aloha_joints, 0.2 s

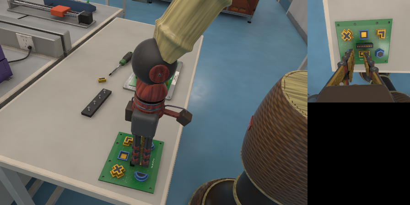R joints -39 24 34 91 1 30 24, 462 347 60, 0 0 -100, 24 -97 0, 24. Torso joints 261. Camera 335 660 531, 27 -71 -65, -90 -43 11
[-0.672, 0.422, 0.600, 1.594, 0.009, 0.516, 0.418, 0.19, 0.261]

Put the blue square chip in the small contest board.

[-0.567, 0.403, 0.601, 1.610, 0.002, 0.523, 0.336, 0.24, 0.261]
